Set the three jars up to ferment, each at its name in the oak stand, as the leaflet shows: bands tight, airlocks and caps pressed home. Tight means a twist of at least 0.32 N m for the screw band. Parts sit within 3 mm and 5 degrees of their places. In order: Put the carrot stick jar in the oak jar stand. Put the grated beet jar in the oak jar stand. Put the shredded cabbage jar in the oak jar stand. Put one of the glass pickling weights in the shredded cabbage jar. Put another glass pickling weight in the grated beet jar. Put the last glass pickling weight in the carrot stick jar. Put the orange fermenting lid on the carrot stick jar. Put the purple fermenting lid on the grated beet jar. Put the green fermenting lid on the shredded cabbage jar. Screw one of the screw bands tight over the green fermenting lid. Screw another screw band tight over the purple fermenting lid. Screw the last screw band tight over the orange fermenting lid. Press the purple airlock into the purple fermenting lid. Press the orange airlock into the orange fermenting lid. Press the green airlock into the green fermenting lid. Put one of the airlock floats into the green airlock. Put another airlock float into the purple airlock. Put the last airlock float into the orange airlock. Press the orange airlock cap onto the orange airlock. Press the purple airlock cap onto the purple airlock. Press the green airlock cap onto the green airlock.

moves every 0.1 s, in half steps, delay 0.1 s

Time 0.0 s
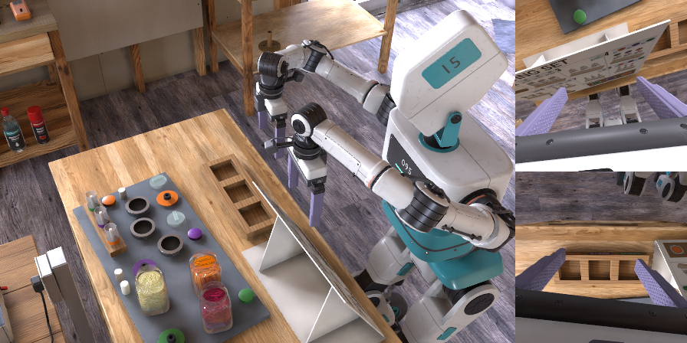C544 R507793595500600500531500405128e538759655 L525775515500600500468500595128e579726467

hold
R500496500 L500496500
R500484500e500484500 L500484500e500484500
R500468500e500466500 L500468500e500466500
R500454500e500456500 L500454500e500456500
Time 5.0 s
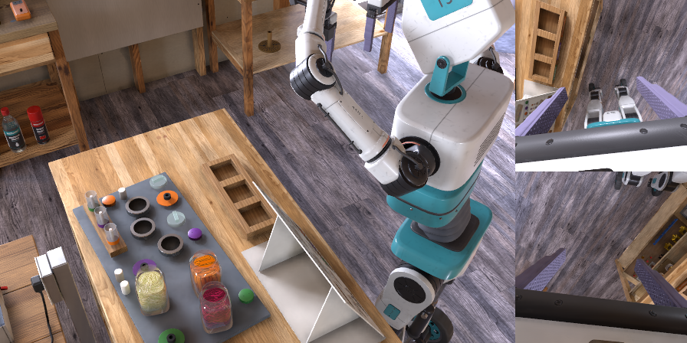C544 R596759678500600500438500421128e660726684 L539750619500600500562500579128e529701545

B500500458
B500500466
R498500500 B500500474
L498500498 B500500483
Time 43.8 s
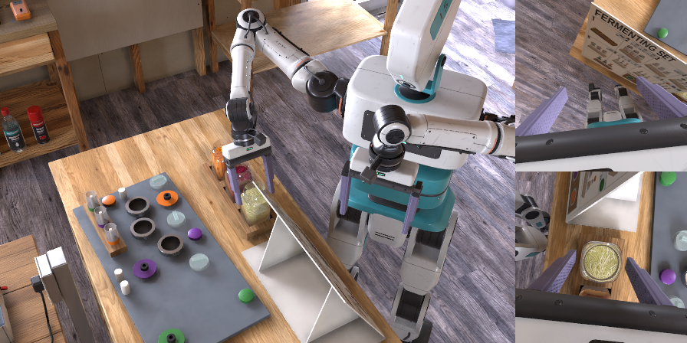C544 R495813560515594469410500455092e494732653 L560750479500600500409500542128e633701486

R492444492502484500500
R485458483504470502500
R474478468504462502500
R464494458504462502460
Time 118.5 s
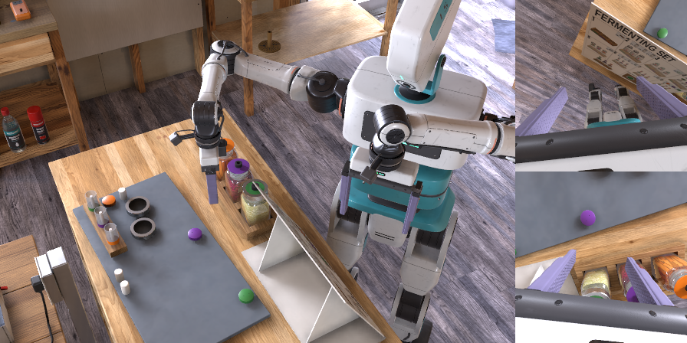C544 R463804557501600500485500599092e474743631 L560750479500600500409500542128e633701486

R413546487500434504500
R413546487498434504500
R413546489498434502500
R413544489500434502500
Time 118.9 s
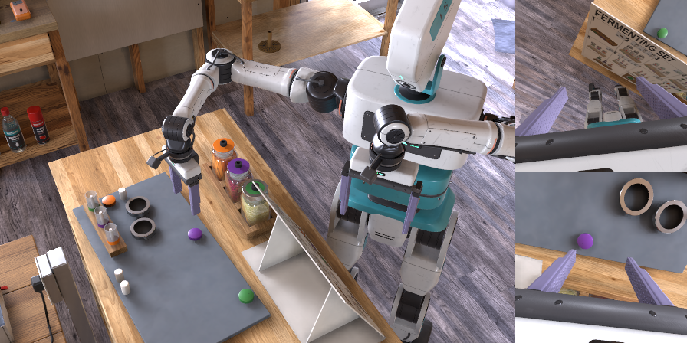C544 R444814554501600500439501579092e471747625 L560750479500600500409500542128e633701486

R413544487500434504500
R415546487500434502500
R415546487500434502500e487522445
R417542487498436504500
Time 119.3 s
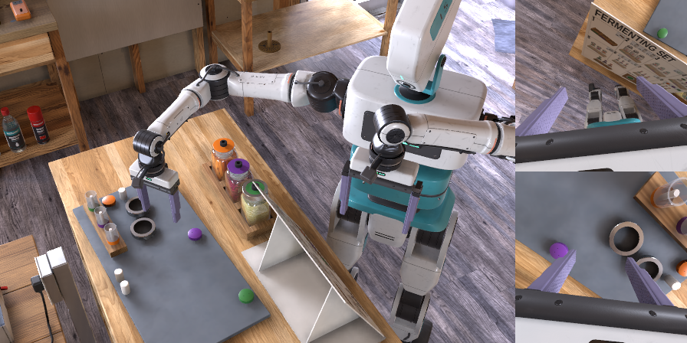C544 R426824552502600500408501540092e468753615 L560750479500600500409500542128e633701486

R433530488498450504500
R456524493500466502500
R476512497500482504500
hold
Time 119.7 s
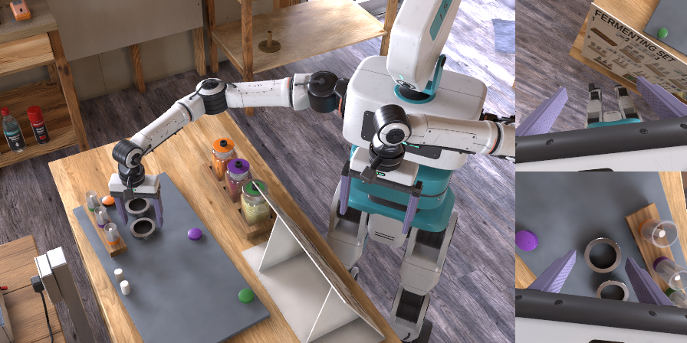C544 R413830550501600500400501508092e466757603 L560750479500600500409500542128e633701486

hold
hold
R500506498500500500497
R502512496
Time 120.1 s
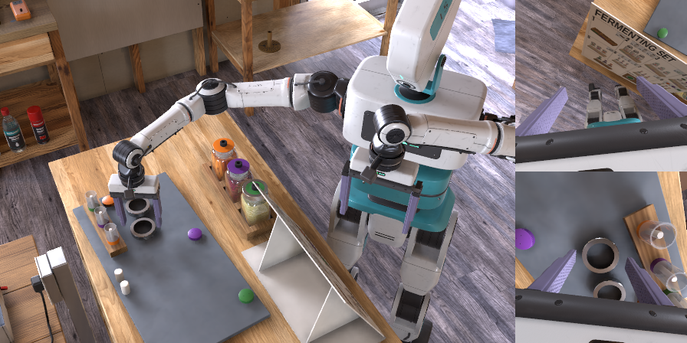C544 R413830550500600500400500507092e466757603 L560750479500600500409500542128e633701486

R502522496500500500507
R500528498
R500524500
R500514500
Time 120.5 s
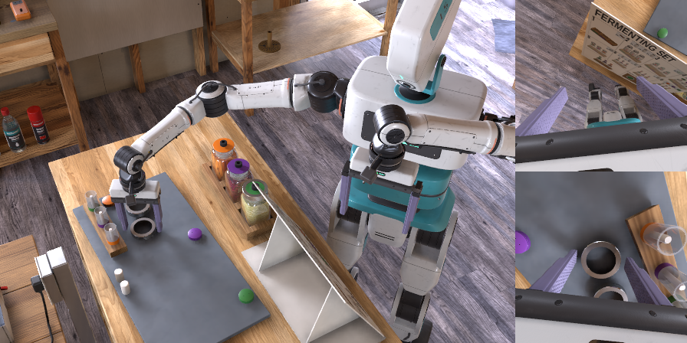C544 R413835549500600500400500507089e466758602 L560750479500600500409500542128e633701486

R500506500
hold
hold
R500502500500500500460
R500500500500500500460
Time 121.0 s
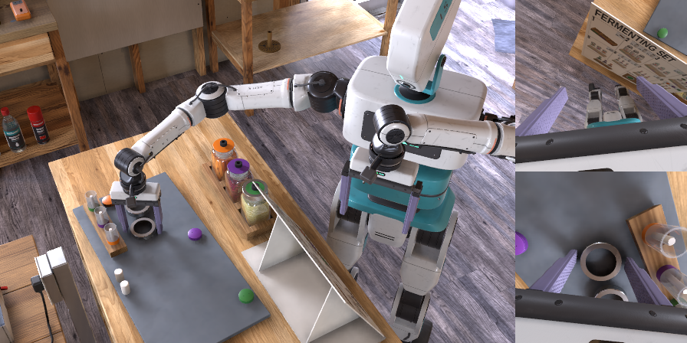C544 R413837549500600500400500507089e466759602 L560750479500600500409500542128e633701486

R500500500500500500460
hold
R500500502500500500460
R500500500500500500490
R500494500500500500490
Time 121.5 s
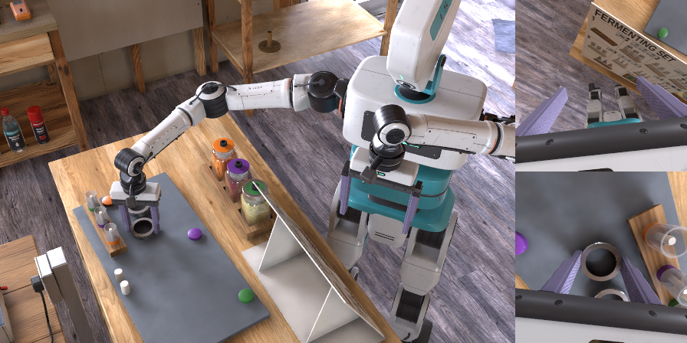C544 R413837549500600500400500507070e466759602 L560750479500600500409500542128e633701486

R500484500500500500490
R500476500
R500474500
R500480500
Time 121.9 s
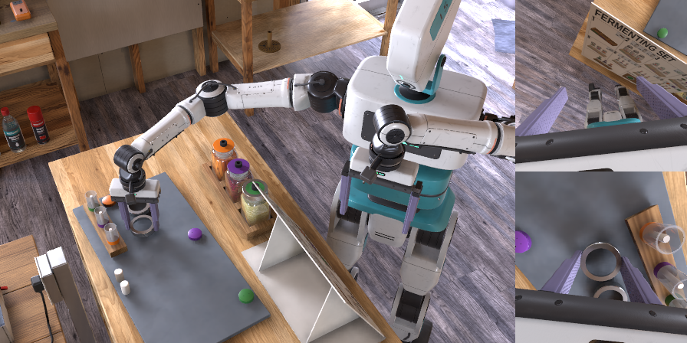C544 R413833549500600500400500507070e466758603 L560750479500600500409500542128e633701486

hold
hold
R500500500
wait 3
R514490507500484500500
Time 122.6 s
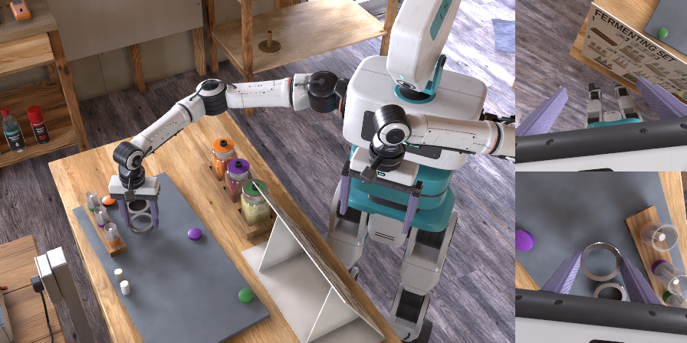C544 R413831549500600500400500507070e466757603 L560750479500600500409500542128e633701486

R531480516500466500500
R547470523500448500500
R556462529500438498500
R560460532500432498500
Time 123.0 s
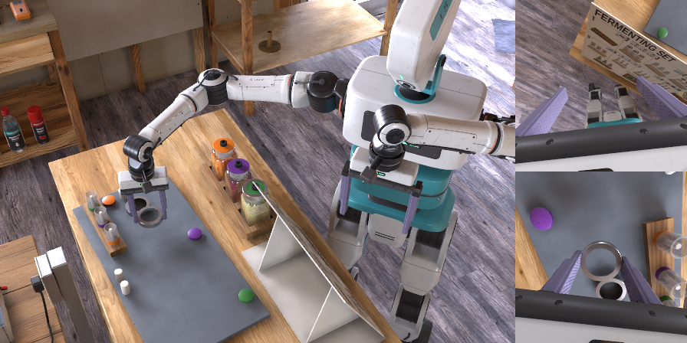C544 R421826553499600500403499477070e467754611 L560750479500600500409500542128e633701486

R562460532502430498500
R562460530502430498500
R562460530500432496500
R562460530500432496500
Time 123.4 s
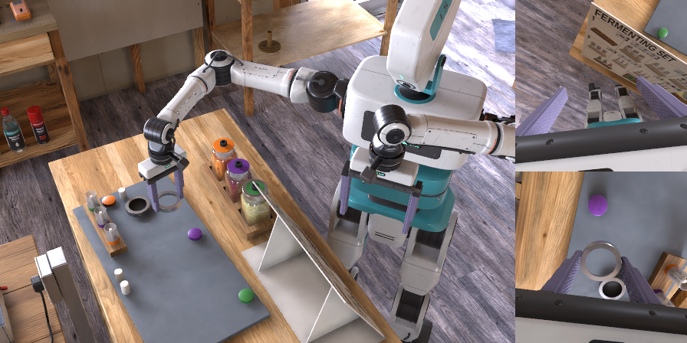C544 R434817560499600500428499431070e471748624 L560750479500600500409500542128e633701486

R560460532500430498500
R560458532500430498500
R560458530502432498500e527482544
R560460530502432498500e528490542
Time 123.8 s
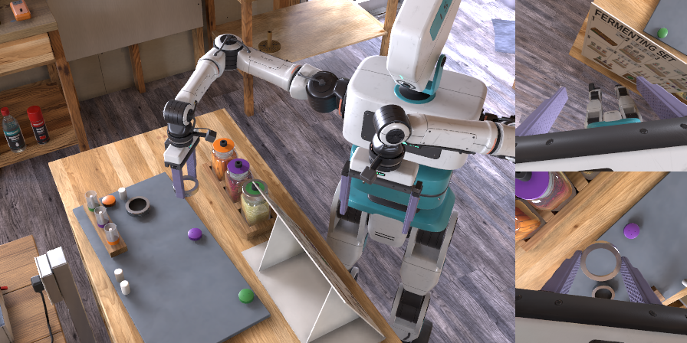C544 R447808567499600499472499404070e476741635 L560750479500600500409500542128e633701486

R562460530500430498500
R562462532500430498500
R562464532502430498500
R564476532502432498500
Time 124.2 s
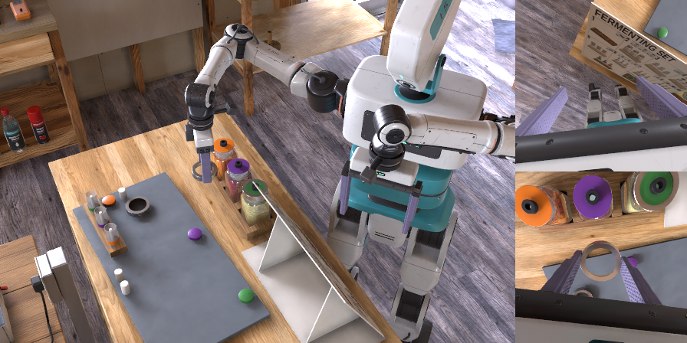C544 R461800574500600500524500403070e483738644 L560750479500600500409500542128e633701486

R566490534500432498500
R568500534500432500500e544500541
R566506534500434500500e544504537
R556510527500444498500e536506528
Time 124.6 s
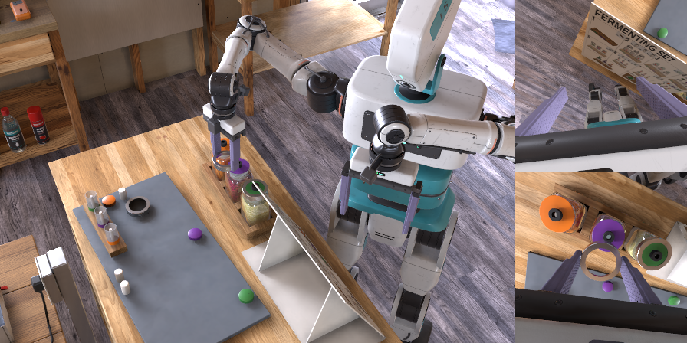C544 R476798581499600500570501428070e492737653 L560750479500600500409500542128e633701486

R541508520500458498500e529502520
R521504511502478498500
R508500502
hold
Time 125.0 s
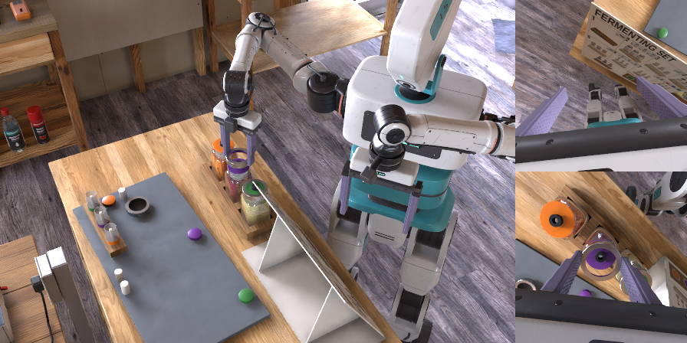C544 R483800585500600500586500449070e499737658 L560750479500600500409500542128e633701486

R498500500500500500500
hold
hold
R498510500
R498520500
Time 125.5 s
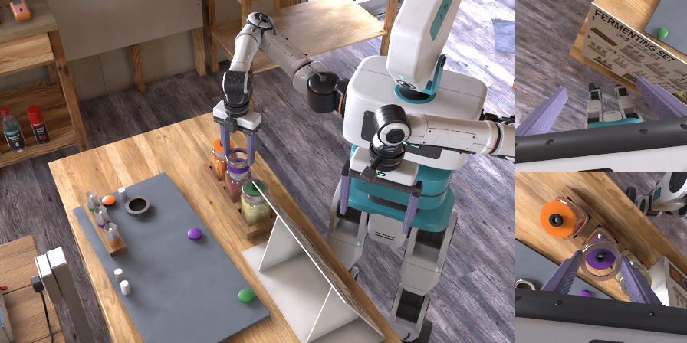C544 R483800585500600500586500449070e498737658 L560750479500600500409500542128e633701486

R498522500
R500520500
R500518500
R500516500
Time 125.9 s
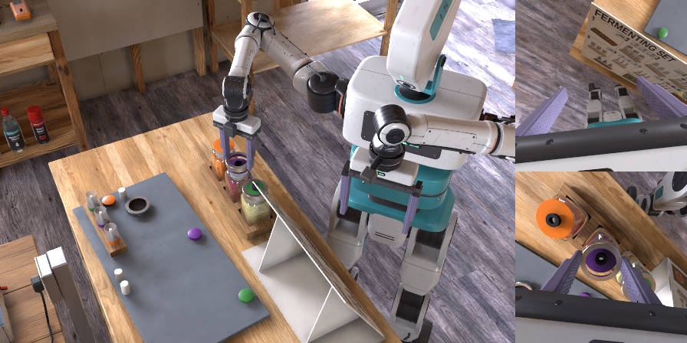C544 R483804585500600500586500449070e498737658 L560750479500600500409500542128e633701486

hold
R500502500
hold
hold
R500506500498506500500
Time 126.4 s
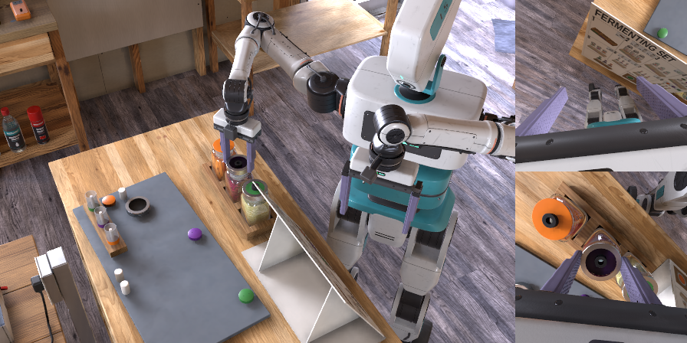C544 R483806585500600500586500449070e498736658 L560750479500600500409500542128e633701486

R500512500498520500500
R500510500500554500500
R500506500500588500500e498498496
R500504500500604500500
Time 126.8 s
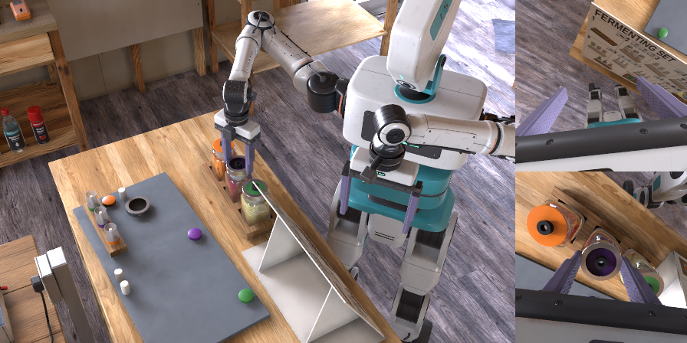C544 R483807585500600499574500433070e499736658 L560750479500600500409500542128e633701486

R500504498502606500500
R500504498500608500500e496492494
R500504500500608500500
R500504500500608498500
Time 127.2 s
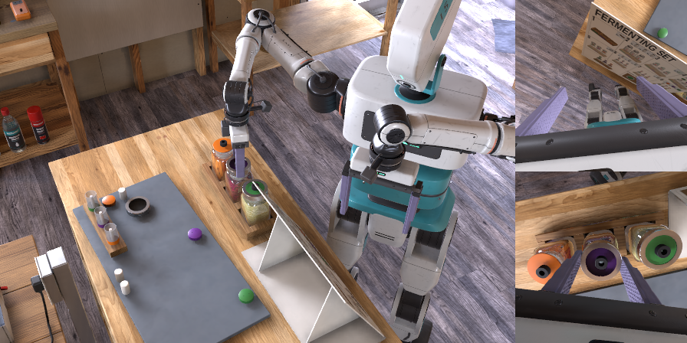C544 R483808584499600500503500400070e499734658 L560750479500600500409500542128e633701486

R500504498500608498500e498494498
R500504498500608498500
R500504498500608498500
R500504500500608498500
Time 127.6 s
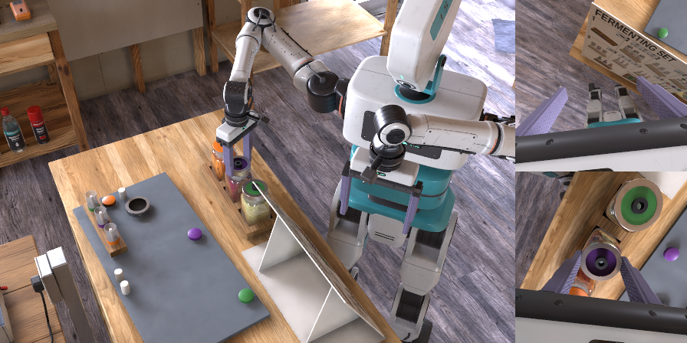C544 R483808584499600500430500429070e499732657 L560750479500600500409500542128e633701486

R500504500498608500500e502492496
R500504500498610500500
R500504500498608498500
R500504500498608498500e502492496
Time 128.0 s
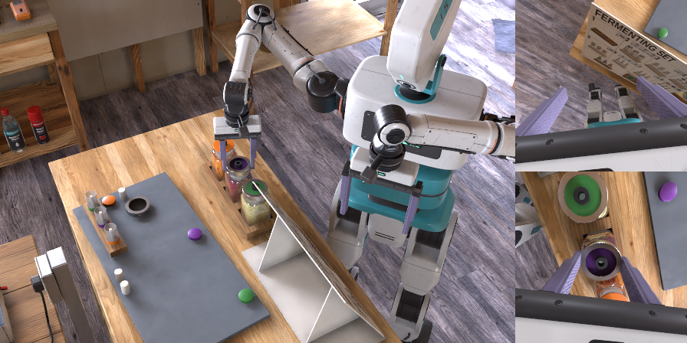C544 R483808584499600500400499503070e499730657 L560750479500600500409500542128e633701486

R500504500500608500500
R500504500498608500500
R500504500498610500500e504490498
R500504500498608500500
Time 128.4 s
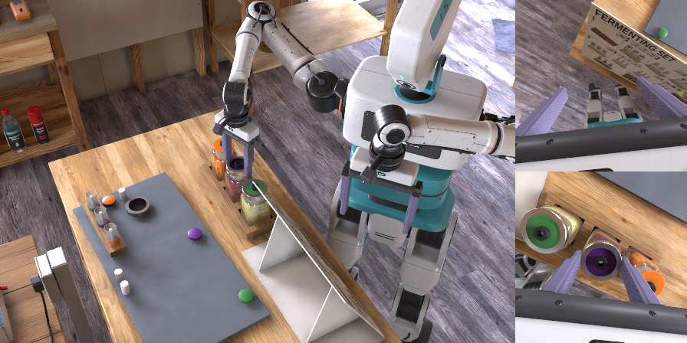C544 R482808584500600500433500575070e500727656 L560750479500600500409500542128e633701486

R500504500498608500500
R500504500498608500500e504488498
R500504500498608500500
R500504500498608500500
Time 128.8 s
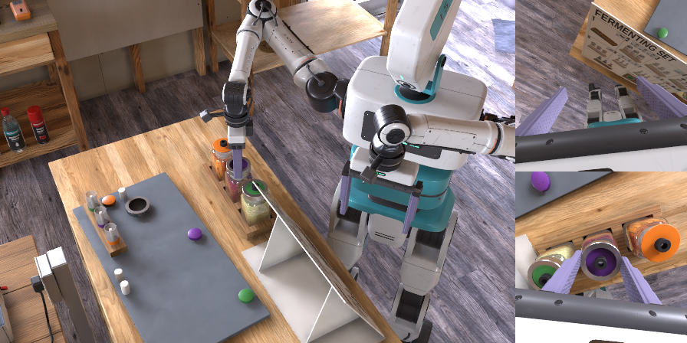C544 R482808585500600500509500600070e500724655 L560750479500600500409500542128e633701486

R500504500498608500500e506486498
R500504500498610500500
R500504500498606500500e504488496
R502504500500590500500
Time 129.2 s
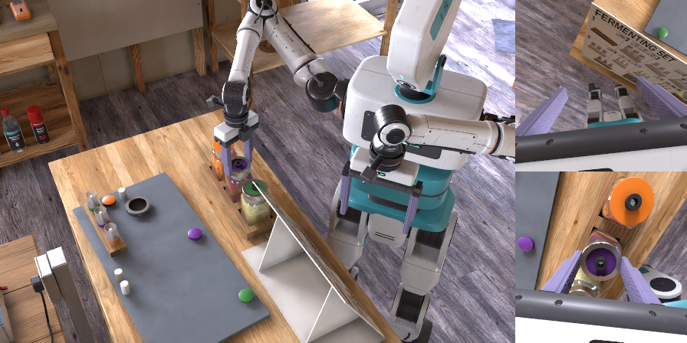C544 R483808585500600500579500561070e501721655 L560750479500600500409500542128e633701486

R500504500500568502514
R500502500500538502500
R500502500500514500500
hold
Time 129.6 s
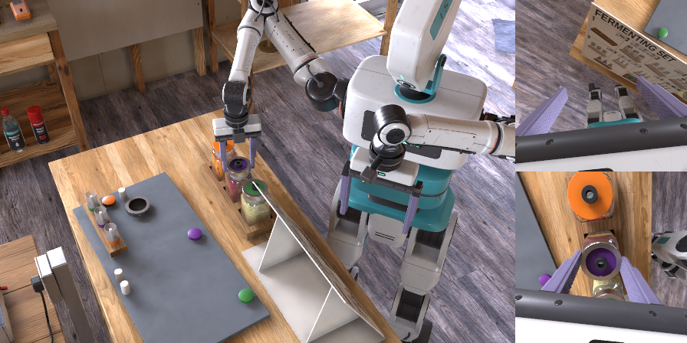C544 R483809585500600500599500515070e501719654 L560750479500600500409500542128e633700486

hold
hold
R500500500500496502500
R500500498500474502500
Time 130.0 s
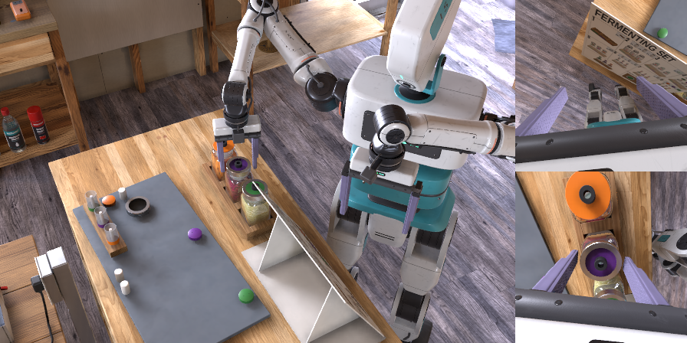C544 R483809585500600500599500514084e501719654 L560750479500600500409500542128e633701486

R500500498500446500500e496514504
R500500498500420500500
R500500498500402500500
R500500500500394500500
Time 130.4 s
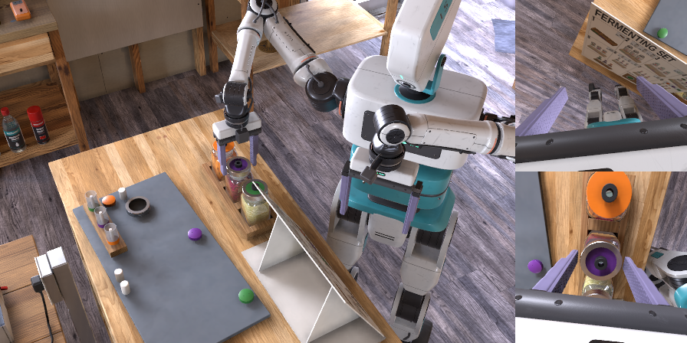C544 R483809584500600500587500549084e501721654 L560750479500600500409500542128e633701486

R500500500500392500500e498518506
R500500500500392500500
R500500500500392500500
R500500500500392500500e498516504
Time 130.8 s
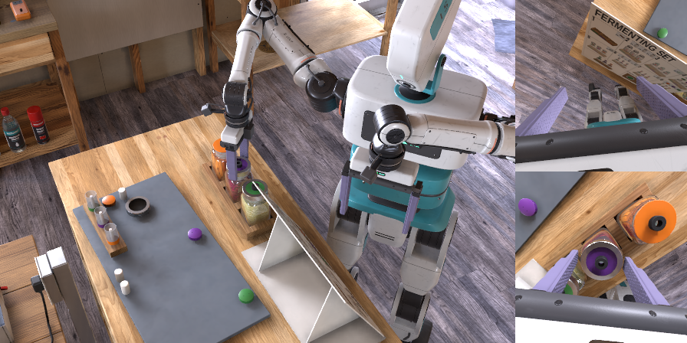C544 R483809584500600500524500597084e500724655 L560750479500600500409500542128e633700486

R500500500500394500500
R500500500500394500500
R500500500500392500500e498514504
R500500500500392500500
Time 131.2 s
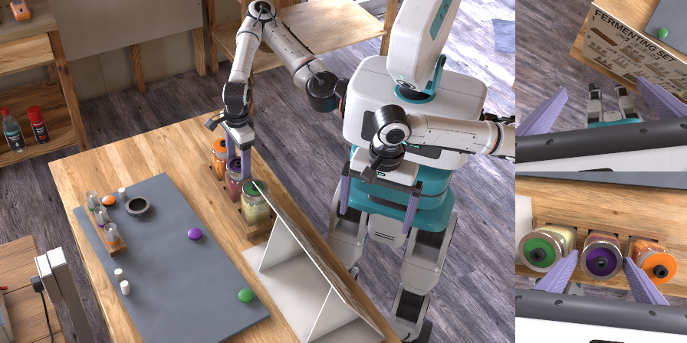C544 R483809584500600500446500584084e500726656 L560750479500600500409500542128e633701486

R500500500500394500500
R500500500500394500500
R500500500500392500500e498514504
R500500500500392500500
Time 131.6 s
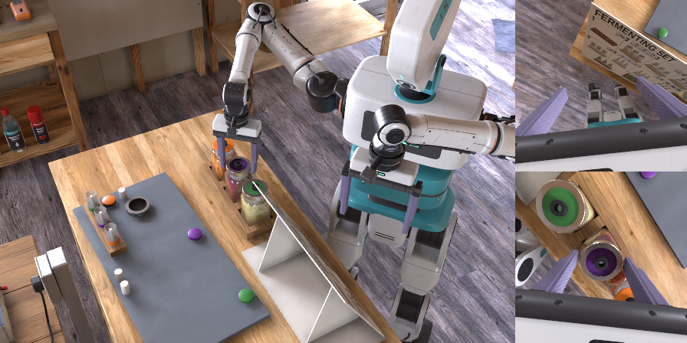C544 R483809584500600500402500518084e499729657 L560750479500600500409500542128e633701486

R500500500500392500500
R500500500500392500500e498512502
R500500500500394500500
R500500500500394500500
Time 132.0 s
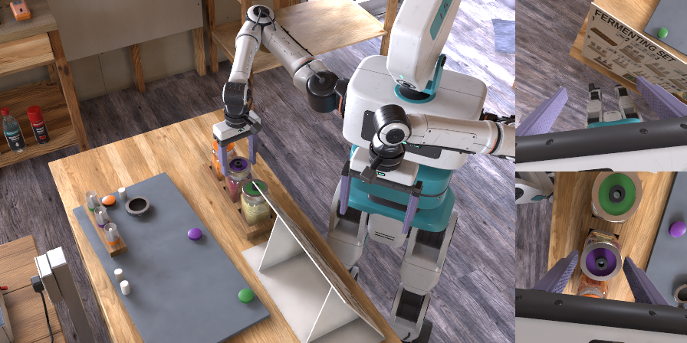C544 R483809584500600500420500440084e499731657 L560750479500600500409500542128e633700486

R500500500500396500500e498510500
R500500500500410500500
R500500500500432500500
R500500500500464500500
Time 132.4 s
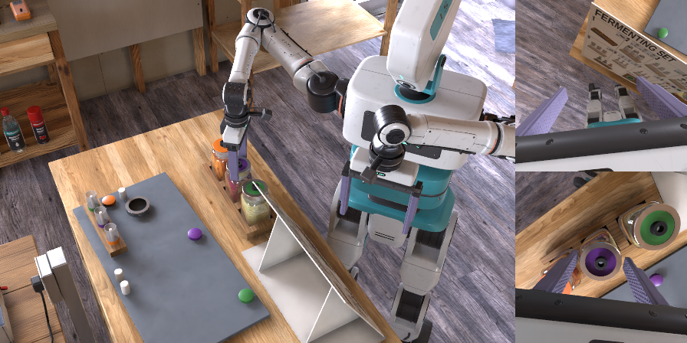C544 R483809584500600500483500401084e499733658 L560750479500600500409500542128e633701486

R500500500500488500500
hold
hold
R500500500500502500460
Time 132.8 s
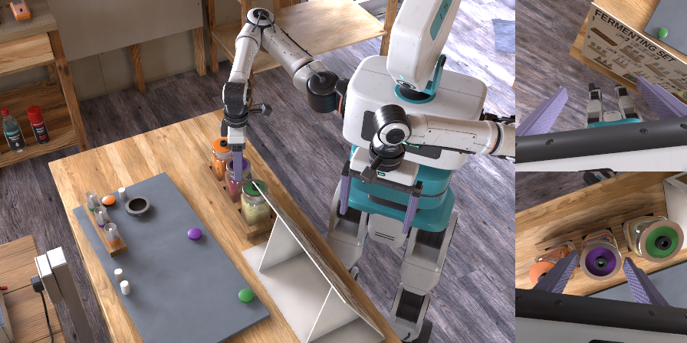C544 R483809584500600500500500400084e499733658 L560750479500600500409500542128e633701486

R500500500500500500460
R500500500500500500460
hold
R500500500500500500460
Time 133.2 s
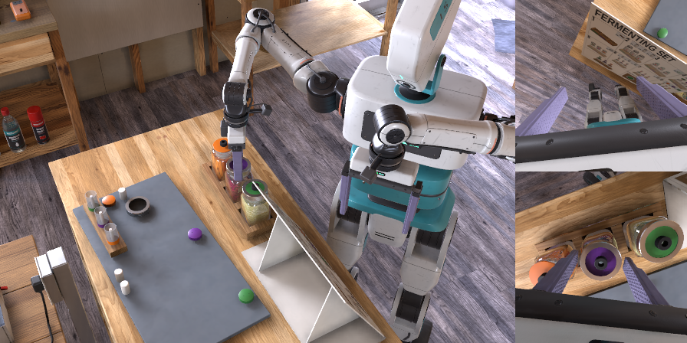C544 R483809584500600500500500400078e499733658 L560750479500600500409500542128e633701486

R500500500500500500490
R500500500500504500490
R500500500500524500490
R500500500502548500500e494502496
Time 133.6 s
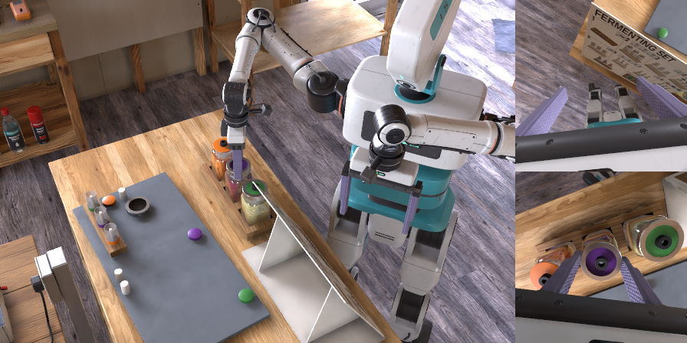C544 R483809584500600500496500400071e499733658 L560750479500600500409500542128e633701486

R500500500502574500500
R500500500500592500500
R500500500500600500500e502492500
R500500500500602500500
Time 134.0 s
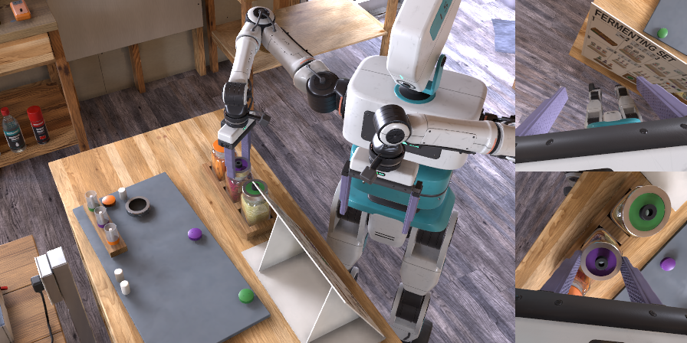C544 R483809584500600500441500419071e499732657 L560750479500600500409500542128e633701486

R500500500500602500500
R500500500500602500500e500492498
R500500500500602500500
R500500500500600500500
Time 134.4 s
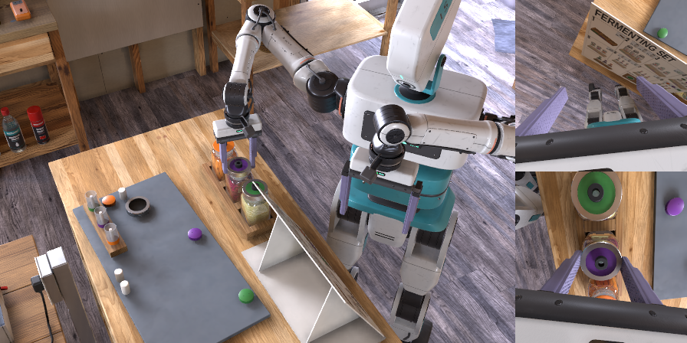C544 R483809584500600500401500484071e499730657 L560750479500600500409500542128e633701486

R500500500500600500500e500492498
R500500500500602500500
R500500500500602500500
R500500500500602500500e502492500
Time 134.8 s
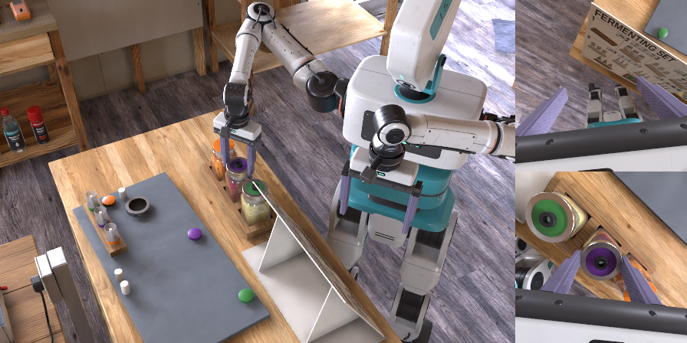C544 R483809584500600500418500557071e499728656 L560750479500600500409500542128e633700486

R500500500500602500500
R500500500498602500500
R500500500498600500500
R500500500500600500500e502490500
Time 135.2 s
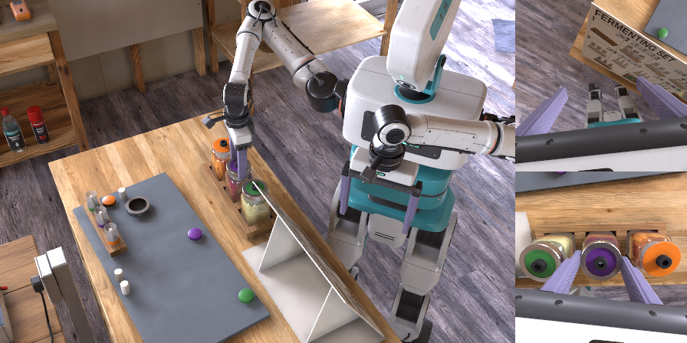C544 R483809584500600500481500598071e500726656 L560750479500600500409500542128e633701486

R500500500500602500500
R500500500500602500500
R500500500498602500500e504490496
R500500500498598500500
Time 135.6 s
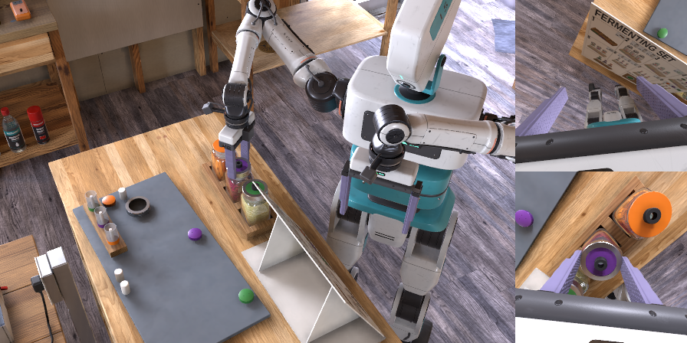C544 R483809584500600500554500584071e500723655 L560750479500600500409500542128e633701486

R500500500500582500500
R500500500500562502500
R498500500500538500500
R500500500500516500500
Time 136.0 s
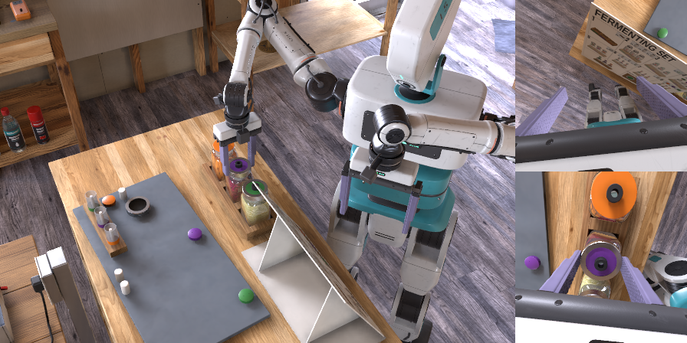C544 R483809584500600500590500545072e501720654 L560750479500600500409500542128e633701486

hold
hold
R500500500500494500500
R500500500500484500515e500510504
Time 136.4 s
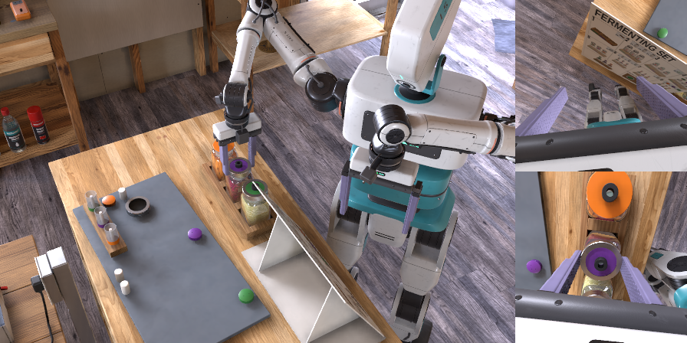C544 R483809585500600500591500542071e501720654 L560750479500600500409500542128e633701486

R500500498500486500500
R500500498500494500500
R500500500
hold
